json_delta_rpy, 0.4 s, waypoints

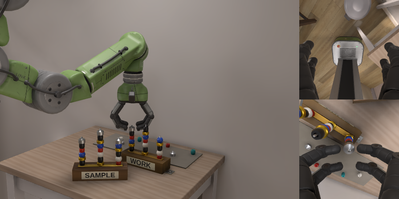R 325 -510 921, 0 0 -100, 14 99 0, 26, tips 18 -21 131, 18 21 131, -18 20 130, -18 -20 130. L 459 -10 987, 0 0 -100, 0 -100 0, 126, tips 18 74 147, 18 -74 147, -18 -74 147, -18 74 147. Base. Camera -658 -377 1253, 96 -18 -23, -18 -98 3

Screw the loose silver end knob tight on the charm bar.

{"right": {"position": {"x": -4.1, "y": 14.1, "z": -0.2}, "rotation": {"roll": -0.1, "pitch": -0.1, "yaw": 46.7}, "thumb": {"thumb_x": 0.0, "thumb_y": 0.3, "thumb_z": -0.1}, "index": {"index_x": 0.0, "index_y": 0.1, "index_z": -0.1}, "middle": {"middle_x": 0.0, "middle_y": 1.1, "middle_z": 0.2}, "ring": {"ring_x": 0.0, "ring_y": 0.2, "ring_z": -0.1}}, "left": {"position": {"x": -0.1, "y": 0.2, "z": 0.0}}, "base": {"forward": 0.1, "left": 0.0, "turn_left": 0.0}}
